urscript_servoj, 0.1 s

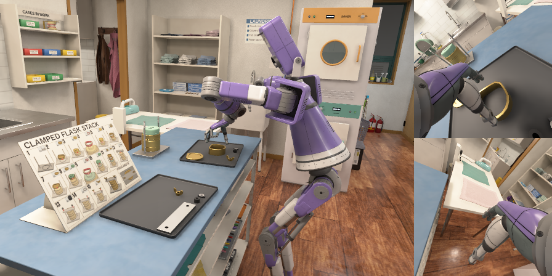R joints 100 85 -74 98 69 -60 35, 507 -482 167, 1 2 -100, 95 -30 1, 96, tips 15 -9 124, 24 103 125, 6 103 125, -10 40 66. L joints 124 30 -119 130 47 -85 124, 428 79 72, 0 0 -100, -96 -27 0, 96, tips 15 9 124, 24 -102 126, 7 -102 126, -10 -40 66. Torso joints 449. Base. Camera -267 1465 536, 46 -84 -28, -87 -49 4
servoj([1.7468, 1.4874, -1.2913, 1.7088, 1.2127, -1.0500, 0.6189]) # right
rq_move(0) # right
set_thumb([0.015, -0.009, 0.124]) # right
set_index([0.024, 0.103, 0.125]) # right
set_middle([0.006, 0.103, 0.125]) # right
set_ring([-0.010, 0.040, 0.066]) # right
servoj([2.1565, 0.5288, -2.0808, 2.2750, 0.8240, -1.4864, 2.1611]) # left
rq_move(0) # left
set_thumb([0.015, 0.009, 0.124]) # left
set_index([0.024, -0.102, 0.126]) # left
set_middle([0.007, -0.102, 0.126]) # left
set_ring([-0.010, -0.040, 0.066]) # left
set_torso([0.449])
set_base([0.000, 0.000, 0.0000])

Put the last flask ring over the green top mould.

servoj([1.7473, 1.4886, -1.2908, 1.7107, 1.2127, -1.0498, 0.6195]) # right
servoj([2.1255, 0.5085, -2.0910, 2.2737, 0.7967, -1.4969, 2.1893]) # left
set_index([0.024, -0.101, 0.126]) # left
set_middle([0.007, -0.103, 0.126]) # left
set_ring([-0.010, -0.040, 0.065]) # left
